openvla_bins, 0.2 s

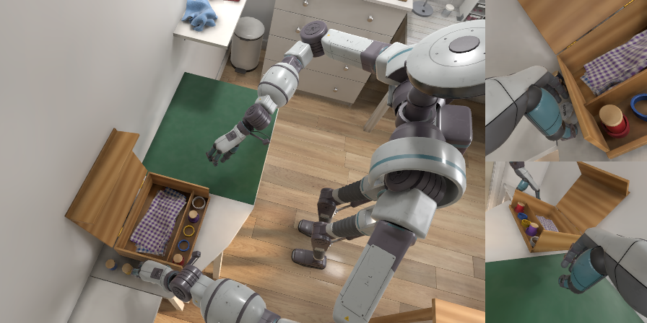R -98 -5 1416, -33 58 74, -82 21 -54, 17, tips 22 39 153, 30 77 155, 5 76 155. L -318 415 1219, -21 44 87, 94 33 6, 65, tips 21 -15 153, 30 -100 155, 6 -101 155. Base. Camera 1328, 9 -48 -87

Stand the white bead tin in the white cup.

128 128 128 128 128 128 37 128 128 128 128 128 128 128 128 128 128 128 128 128 128 128 119 128 122 128 127 132 128 128 132 128 128 128 128
